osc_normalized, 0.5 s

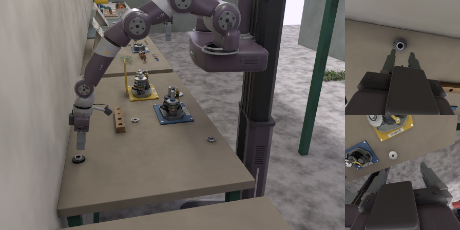R 240 -433 311, 0 0 -100, 0 -100 0, 94. L 573 274 67, 18 3 -98, 16 -99 0, 38. Base. Camera 251 1280 648, -2 -90 -43, -100 2 -1

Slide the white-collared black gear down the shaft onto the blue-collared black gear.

[-0.002, -0.001, 0.000, 0.000, 0.000, 0.000, -1.00, 0.053, 0.067, -0.071, 0.004, -0.008, 0.044, 0.20, 0.000, 0.000, 0.000]
